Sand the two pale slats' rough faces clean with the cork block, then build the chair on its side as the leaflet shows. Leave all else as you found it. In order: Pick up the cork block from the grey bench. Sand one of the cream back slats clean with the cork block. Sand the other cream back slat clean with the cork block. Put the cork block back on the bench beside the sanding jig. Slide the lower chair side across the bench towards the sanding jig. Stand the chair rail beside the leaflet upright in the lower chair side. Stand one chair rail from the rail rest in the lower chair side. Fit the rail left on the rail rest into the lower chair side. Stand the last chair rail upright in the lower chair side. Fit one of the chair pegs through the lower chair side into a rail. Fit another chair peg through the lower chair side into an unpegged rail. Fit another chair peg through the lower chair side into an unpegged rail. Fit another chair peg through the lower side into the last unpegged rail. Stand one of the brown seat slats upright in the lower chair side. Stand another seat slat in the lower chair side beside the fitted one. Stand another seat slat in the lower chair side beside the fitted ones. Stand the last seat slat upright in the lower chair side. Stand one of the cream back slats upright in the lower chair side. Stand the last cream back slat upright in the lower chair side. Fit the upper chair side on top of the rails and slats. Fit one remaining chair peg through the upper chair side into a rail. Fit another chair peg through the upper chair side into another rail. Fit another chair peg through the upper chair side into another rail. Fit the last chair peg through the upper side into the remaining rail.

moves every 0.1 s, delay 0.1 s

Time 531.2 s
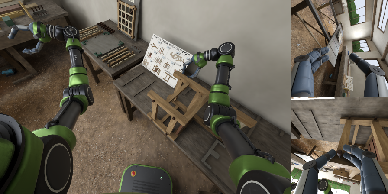C555 R564641390450585484568527432017t500482645i512517646m488517646e580622307 L349586386414526457463409519052t500535645i512466646m488466647e426614327 E508555

R502499500
R505499503
R508499505
R510499506
R511500503501498499500
R512501498501494499500
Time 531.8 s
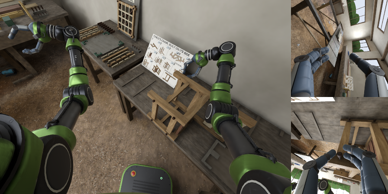C555 R567641392450585483568527432017t500482645i512517646m488517646e581618309 L349586386414526457463409519052t500535645i512466646m488466647e426614327 E508555

R511501494502492498500
R508501491502492498500
R503501491
R499500491
R496499492500499500500
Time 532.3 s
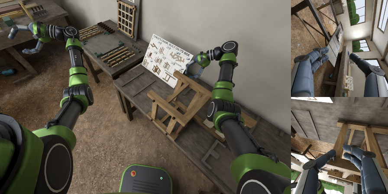C555 R570642390454587481575527439017t500482645i512517646m488517646e582618309 L349586386414526457463409519052t500535645i512466646m488466647e426614327 E508555

R494498492
R494498493
R495499493
R496499494
R496499495
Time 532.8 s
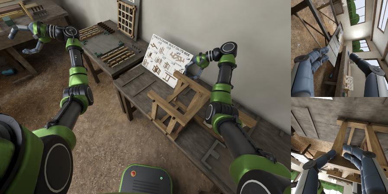C555 R568641387454587481575527439017t500482645i512517646m488517646e581621308 L349586386414526457463409519052t500535645i512466646m488466647e426614327 E508555

R497499496
Rt500499500
R501499499
R506499503
R510499508
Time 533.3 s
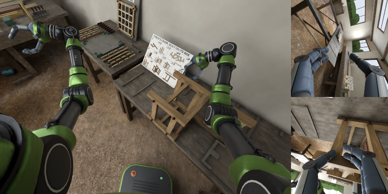C555 R567641387454586480575527439018t500482645i512517646m488517646e581621308 L349586386414526457463409519052t500535645i512466646m488466647e426614327 E508555

R514499511
R512499510
R508499506
hold
R501499499
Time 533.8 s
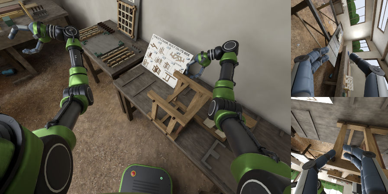C555 R571641391453586480575527439018t500482645i512517646m488517646e583615311 L349586386414526457464409519052t500535645i512466646m488466647e426614327 E508555

hold
hold
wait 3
R500497498 L501497498
R500490498e500488502 L500490498e500489502
R500481498e500479502 L500481498e500480502
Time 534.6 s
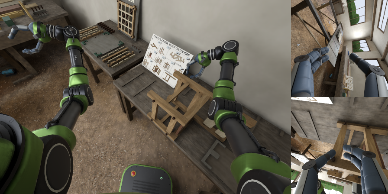C556 R571641391454586480575527439018t500482645i512517646m488517646e583616311 L349586386414526457463409519052t500535645i512466646m488466647e426614327 E508555

R500472499e500471503 L500472498e500471502
R500467498e501468503 L501467498e500469503
R500469498e501469503 L501468498e500469503
R501471498e501469503 L501470498e500470502
R501475499e500470502 L501475499e501472501
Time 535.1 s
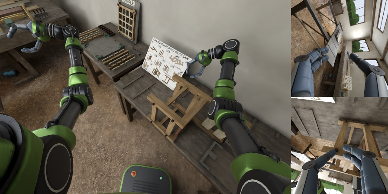C555 R571639391454586481575527439018t500482645i512517646m488517646e583614311 L349584386414526457463409519052t500535645i512466646m488466647e426613328 E508555

R501481499e500473501 L501481499e501475500
hold
hold
R500499498 L500499498
hold
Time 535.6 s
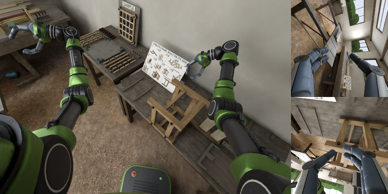C555 R571641391454586481575527439018t500482645i512517646m488517646e583616311 L349586386414526457463409519052t500535645i512466646m488466647e426614327 E508555

hold
hold
R515509487500504496500
R531520475500508492500
R543528464500511489500
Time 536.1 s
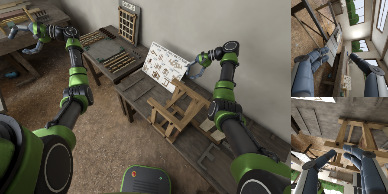C556 R576644388456588482574524437018t500482645i512517646m488517646e584619307 L348586386414526457463409519052t500535645i512466646m488466647e426614327 E508555

R546529460500512488500
R545528458500512488500
R543527457500513488500
R542526456500514488500
R542525455501514488500
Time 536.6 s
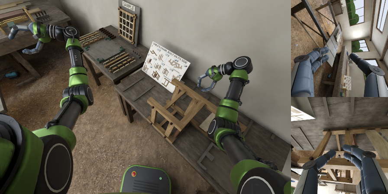C555 R594656372469595490563512424018t500482645i512517646m488517646e586635291 L348586386414526457463409519052t500535645i512466646m488466647e426614327 E508555

R543524454502514488500
R544522454502514488500
R545521454502515488500
R545519455502515488500
R546518455503515488500
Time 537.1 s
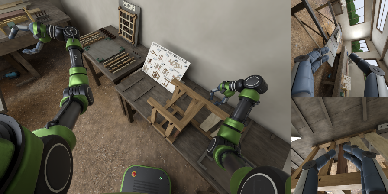C555 R614666353485599498547505412018t500482645i512517646m488517646e585646274 L348586386414526457463409519052t500535645i512466646m488466647e426614328 E508555

R546516456503514488500
R547516456502514488500
R547515456502514488500
R547516455502514487500
R545517454502514487500
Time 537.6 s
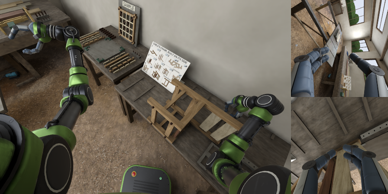C555 R634673335502600504528503404018t500482645i512517646m488517646e582652260 L348586386414526457463409519052t500535645i512466646m488466647e426614328 E508555

R543519453502514486500
R541520452501514486500
R539522451501513485500
R536524450501513485500
R532526449500513484500
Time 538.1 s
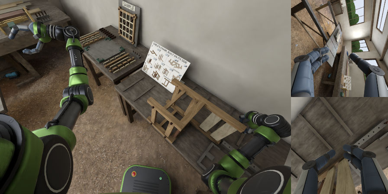C555 R652682315523597504509502400018t500482645i512517646m488517646e575656248 L348586386414526457463409519052t500535645i512466646m488466647e426614328 E508555

R529527447500513483500
R527528446499513483500
R525529446498512482500
R524530446497512482500
R523531446497512482500
